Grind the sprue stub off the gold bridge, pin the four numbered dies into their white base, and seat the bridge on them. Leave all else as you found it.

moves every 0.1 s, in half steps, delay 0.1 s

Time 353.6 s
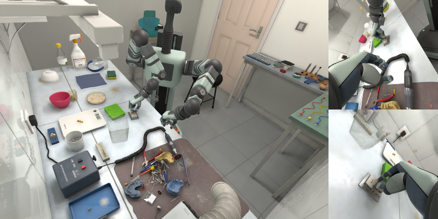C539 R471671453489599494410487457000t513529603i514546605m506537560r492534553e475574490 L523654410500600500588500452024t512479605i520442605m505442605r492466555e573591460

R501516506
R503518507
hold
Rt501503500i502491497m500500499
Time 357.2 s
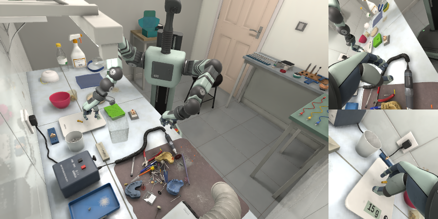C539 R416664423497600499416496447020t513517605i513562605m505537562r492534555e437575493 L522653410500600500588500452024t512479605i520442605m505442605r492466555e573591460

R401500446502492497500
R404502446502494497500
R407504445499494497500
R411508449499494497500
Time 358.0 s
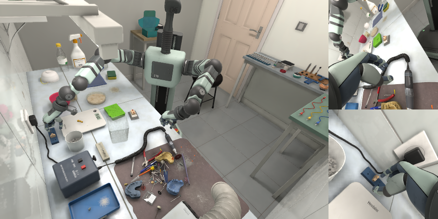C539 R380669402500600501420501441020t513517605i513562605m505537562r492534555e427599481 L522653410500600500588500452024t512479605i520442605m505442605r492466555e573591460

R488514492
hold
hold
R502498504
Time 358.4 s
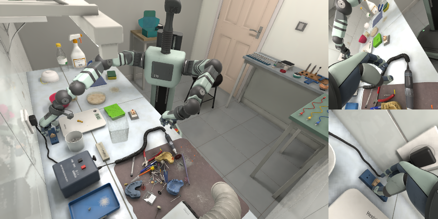C539 R377672400500600500419500441020t513517605i513562605m505537562r492534555e428607478 L522653410500600500588500452024t512479605i520442605m505442605r492466555e574591460

hold
hold
R502498504
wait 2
R502504504
R501512503500502500500
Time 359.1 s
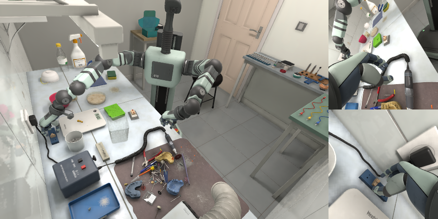C539 R377672400500600500419500441020t513517605i513562605m505537562r492534555e428607478 L522653410500600500588500452024t512479605i520442605m505442605r492466555e573591460

R501516503
R503514502
hold
hold
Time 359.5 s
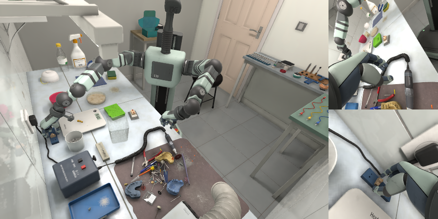C539 R377675400500600500419500442020t513517605i513562605m505537562r492534555e428609478 L522654410500600500588500452024t512479605i520442605m505442605r492466555e573591460

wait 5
Rt500505500i500496500
Rt500506500i500494500
Rt500506500
Rt500506500i500494500
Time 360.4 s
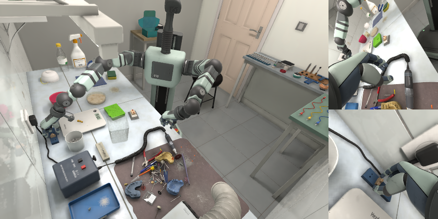C539 R377675400500600500419500441015t513521605i513559606m505537562r492534555e428609478 L522653410500600500588500452024t512479605i520442605m505442605r492466555e573591460

Rt500505500i500494500
Rt500502499i500498499
Rt500506498i501494498m500500499
R502498504t501510497i502490497m500500497r500500498
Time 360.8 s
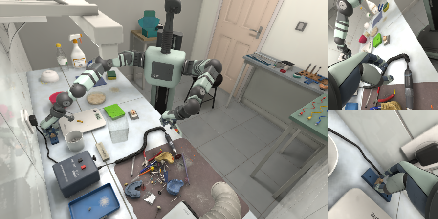C539 R377675400500600500419500441010t513524605i512556606m505537562r492534555e428609478 L522653410500600500588500452024t512479605i520442605m505442605r492466555e573591460

Rt501511497
Ri501490497m500500497r500500497
Rm500500497
Rr500500498
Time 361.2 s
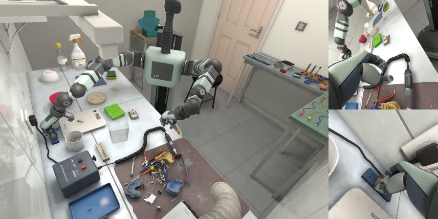C539 R378675400500600500419500441009t513525604i513555605m505537559r492534553e428609478 L522653410500600500588500452024t512479605i520442605m505442605r492466555e573591460

Rm500500497r500500498
hold
R502496504m500500498r500500498
R502494504m500500498r500500498
R502490504
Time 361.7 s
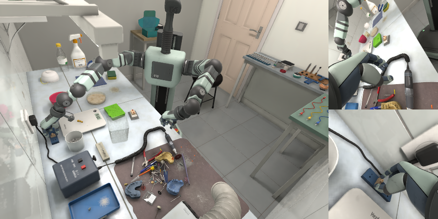C539 R378675400500600500419500441009t513525605i513555605m505537556r492534550e428609478 L522653410500600500588500452024t512479605i520442605m505442605r492466555e573591460

R502488504m500500498r500501498
R502486504
R502488504
R504488505
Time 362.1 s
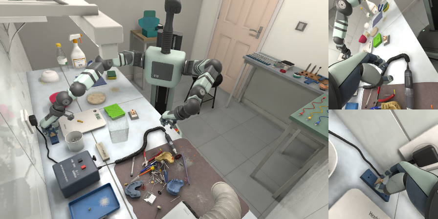C539 R378673400500600500419500441009t513525605i513555605m505537553r492535548e428607478 L522653410500600500588500452024t512479605i520442605m505442605r492466555e573591460

R505490506m500501499r500501499
R510488510
R513486514
R513486514
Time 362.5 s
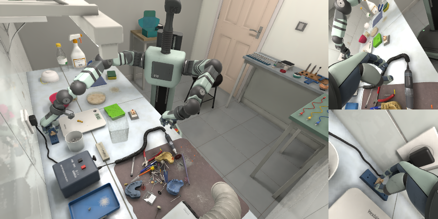C539 R378671400500600500419500441009t513525605i513555605m505538552r492535547e428605479 L522654410500600500588500452024t512479605i520442605m505442605r492466555e573591460

hold
hold
hold
hold
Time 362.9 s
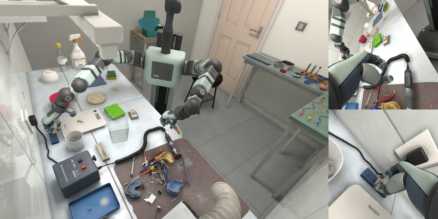C539 R380670402500600500419500441009t513525605i513555605m505538552r492536547e428602480 L522653410500600500588500452024t512479605i520442605m505442605r492466555e573591460

hold
R515486510
R529472518500502500500
R552462531500504500500
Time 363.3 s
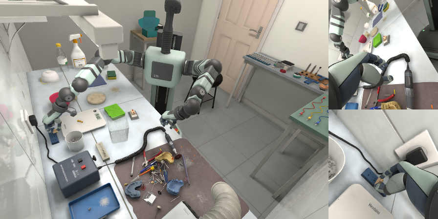C539 R382669402500600500419500442009t513525605i513555605m505538552r492536547e428600480 L522654410500600500588500452024t512479605i520442605m505442605r492466555e573591460

R573462543500504500500
R589472551500504500500
R595484556500506500500e515448527
R598494555502506501500e517458521
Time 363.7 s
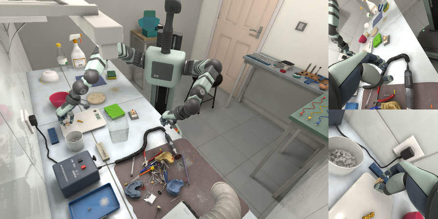C539 R397662411500600500417500444009t513525605i513555605m505538552r492536547e430586487 L522653410500600500588500452024t512479605i520442605m505442605r492466555e573591460

R598498555502506501500e523464516
R598500555500506500500
R600500556501506498500
R600500556501506498500
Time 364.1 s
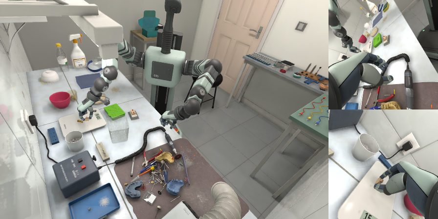C539 R417662422500600499415499448009t513525605i513555605m505538552r492536547e434577492 L522654410500600500588500452024t512479605i520442605m505442605r492466555e573591460

R598500555500506500500
R598500555502506501500
R598498555502506501500
R600500556501506498500
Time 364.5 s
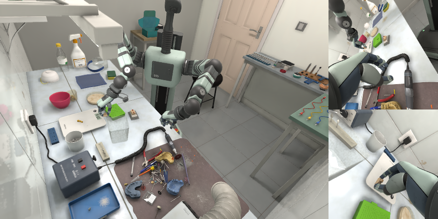C539 R438662433499600500413499451009t513525605i513555605m505538552r492536547e443572493 L522653410500600500588500452024t512479605i520442605m505442605r492466555e573591460

R598500555501506498500
R596504554501506498500
R591508551500506500500
R582522547
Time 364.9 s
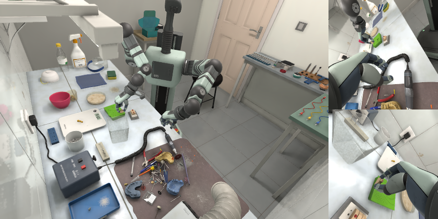C539 R458663444500600500411500455009t513525605i513555605m505538552r492536547e455569494 L523653410500600500588500452024t512479605i520442605m505442605r492466555e573591460

R568532539500502500500
R550536530
R532530520
R516518511
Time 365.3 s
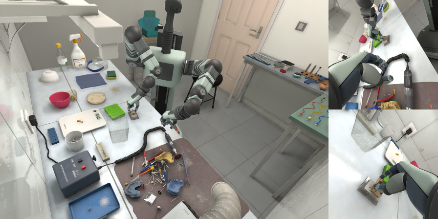C539 R472669451499600500410499456009t513525605i513555605m505538552r492536547e466571492 L523654410500600500588500452024t512479605i520442605m505442605r492466555e573591460

hold
hold
hold
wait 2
R496500499
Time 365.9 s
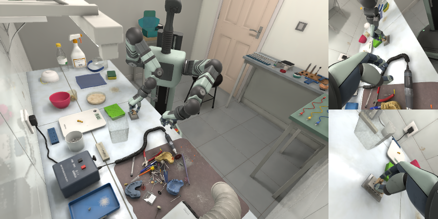C539 R473670451500600500410500456009t513525605i513555605m505538552r492536547e468572490 L523654410500600500588500452024t512479605i520442605m505442605r492466555e573591460

hold
hold
R499498502
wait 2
R501502503499500502500
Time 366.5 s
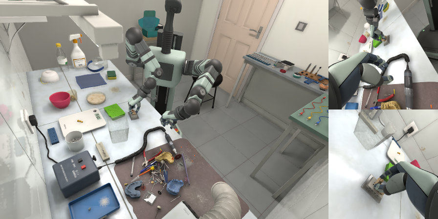C539 R472670451500600500410500456009t513525605i513555605m505538552r492536547e467572490 L523654410500600500588500452024t512479605i520442605m505442605r492466555e573591460

R502504504496500502500
R502504504
R499504504
R498504503
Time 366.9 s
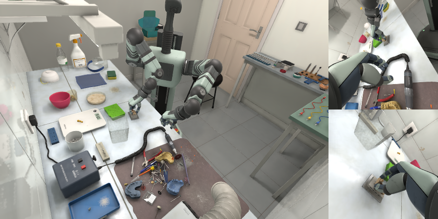C539 R473671451499600498410498456009t513525605i513555605m505538552r492536547e469573490 L523654410500600500588500452024t512479605i520442605m505442605r492466555e573591460

hold
R499502502
R499502502
R499502502
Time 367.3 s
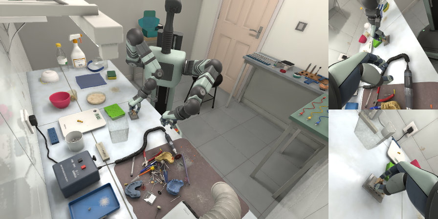C539 R473672451499600498410498456009t513525605i513555605m505538552r492536547e469573490 L523653410500600500588500452024t512479605i520442605m505442605r492466555e573591460

hold
hold
R501504503t501513496i502488497m500500501
R501506503499500502500t502522492i504480493r500500501
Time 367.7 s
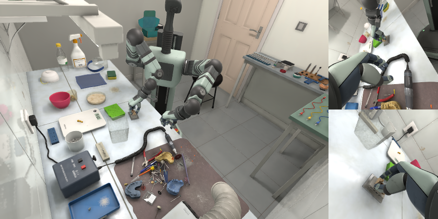C539 R473672451499600498410498456009t513525604i513555605m505538552r492536547e469573490 L523654410500600500588500452024t512479605i520442605m505442605r492466555e573591460

R501506503t503527489i505474489
R501506503499500502500i504473488
R501506503499500502500t503526489r500501499
hold
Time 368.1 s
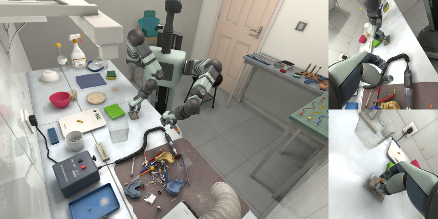C539 R473673451497600498410497456007t512526604i513555605m505538553r492536548e470574489 L523653410500600500588500452024t512479605i520442605m505442605r492466555e573591460

Rt504526489
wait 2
R498504503
R499508504501500503500
hold
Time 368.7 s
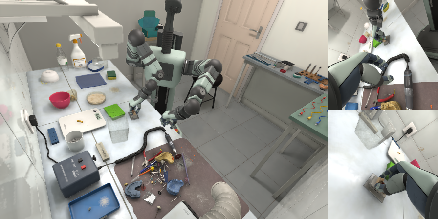C539 R473673451497600497410496456007t512527604i514555605m505538553r492537547e470574489 L523654410500600500588500452024t512479605i520442605m505442605r492466555e573591460

R501510503499500502500
R501508503499500502500
hold
hold
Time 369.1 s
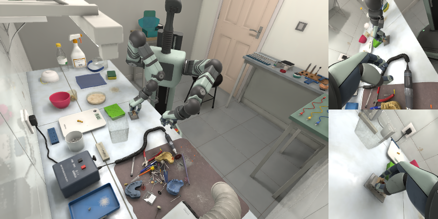C539 R473674451495600497410494457007t512527604i514555605m505538553r492537547e472575489 L523653410500600500588500452024t512479605i520442605m505442605r492466555e573591460

hold
R498502503498502506500t504520493i503479492
R498500503496502512500t501507498i500493498
R499496502t499500500i499500500
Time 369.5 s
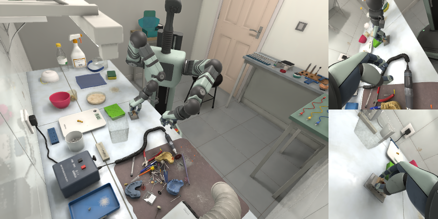C539 R473674452492600496410491457008t512526604i515555605m505538553r492537547e473575489 L523654410500600500588500452024t512479605i520442605m505442605r492466555e573591460

R497492501498500503500t499500500i499501500
R494488501t500499500i500501500
R496484502
Rt500499500i500501500
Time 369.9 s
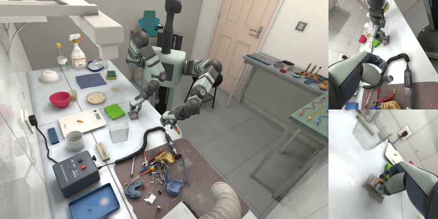C539 R473672451489599495410488457011t512524604i514557606m505538553r492537547e476575489 L523654410500600500588500452024t512479605i520442605m505442605r492466555e573591460

Rt500498500m500500501r500499501
Rt500497500i499500500m500499504r500499504
Rt501498500m500498506
R499498502t501502500i499498500m500499508r500498508
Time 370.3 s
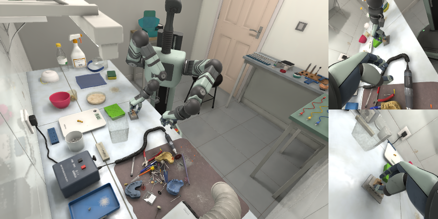C539 R473671451489599495410488457012t512523604i514557606m505538554r492536548e476575490 L523653410500600500588500452024t512479605i520442605m505442605r492466555e573591460

R499494502t501505500i500495500
R499488502i500494500
Rt500504500i500494500
Rt500504500i501494500
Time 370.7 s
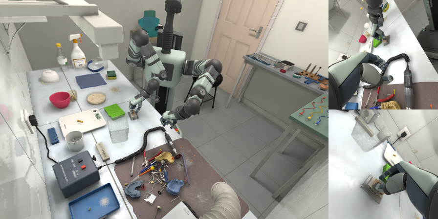C539 R473670451489599495410488458006t513526604i513553606m505537562r492534556e475574490 L523654410500600500588500452024t512479605i520442605m505442605r492466555e573591460

Rt500504500i501494500
Rt500504500i501494500
R499504504t500504500i500498499
R501508506t500501500i500496499
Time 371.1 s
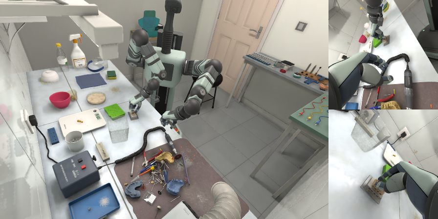C539 R473670451489599495410488458000t513530605i514548606m505537562r492534556e475574491 L523653410500600500588500452024t512479605i520442605m505442605r492466555e573591460

R501512506t501511496i502486495m500500499r500500499
R501514506t502520491i504476489m500500497r500500497
R503516507500500500500t503526486i506470483
R504520508t503525487m500500497
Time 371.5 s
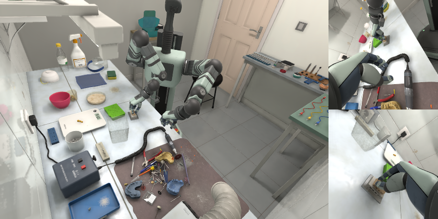C539 R473671452489599494410487458000t514532604i514547606m505537560r492534554e476575490 L523653410500600500588500452024t512479605i520442605m505442605r492466555e573591460

Ri506470483m500500497r500500498
Rt502524488r500500498
Rm500500497r500500498
hold
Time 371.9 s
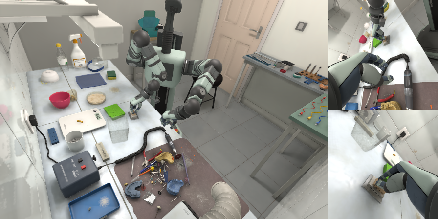C539 R473671452488599493410486458000t514534603i513548606m505537557r492534551e477575490 L523654410500600500588500452024t512479605i520442605m505442605r492466555e573591460

Rm500500498r500500498
R501520506m500500498r500500498
R502520504
R502522504m500500498r500501498
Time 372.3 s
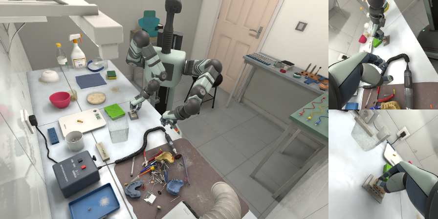C539 R473671452488599493410486458000t514534603i513548606m506537555r492534549e477575490 L523653410500600500588500452024t512479605i520442605m505442605r492466555e573591460

R502524504
hold
hold
Rm500501499r500501499
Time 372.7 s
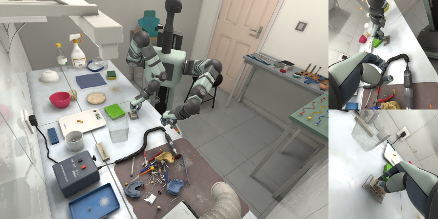C539 R473672451488599493410486458000t513534603i513548606m506537553r492535548e477575489 L523653410500600500588500452024t512479605i520442605m505442605r492466555e573591460

R501524506
hold
R501526506
hold
hold
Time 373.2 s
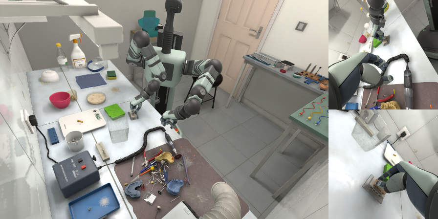C539 R473672451488599493410487458000t513534603i513548606m506538552r492536547e477576489 L523653410500600500588500452024t512479605i520442605m505442605r492466555e573591460

R498524506
R497522505
hold
R494524505
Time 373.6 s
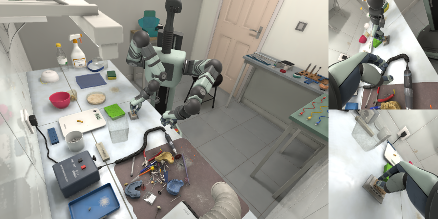C539 R473672451489599493410487458000t513534603i513548606m506538552r492536547e476575489 L523653410500600500588500452024t512479605i520442605m505442605r492466555e573591460

hold
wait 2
R495518504503502499500t501513495i503483494
R495512504t500501500i500500501e500512490
R495506504502502501500t500499500e498508492
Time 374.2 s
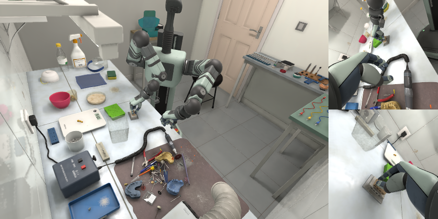C539 R473672451489599494410488458000t513533603i513548606m506538552r492536547e476575489 L523653410500600500588500452024t512479605i520442605m505442605r492466555e573591460

R496500502502504501500i500501500
R496494502t500500499i500501499
R496488502t499500499i499503499
R495474504t500497500i499508499m500500501
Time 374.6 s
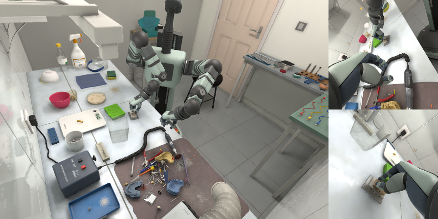C539 R472671451489599495409488460000t513530604i514548607m506538552r492536547e475575489 L523654409500600500588500452024t512479605i520442605m505442605r492466555e573591460

R488462499500496500500t500491500i499512498m500499504r500499504
R461454490500488500500t500488501m500499503r500498505
R432458480500478500500t500487501i500510500m500500505r500498507
R408472475500470500500t499487501i500509500m500500505
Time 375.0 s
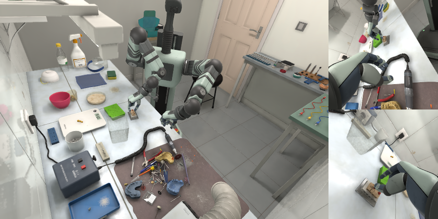C539 R469664450489599495411488457012t513523604i512558605m506537555r492535550e471571493 L523653410500600500588500452024t512479605i520442605m505442605r492466555e573591460

R400488472501464498500t499488500i500510500m500500505r500500503
R397496470501462498500t500492500m500499504r500500502
R397498470500462500500
R397498470500462500500e369518536
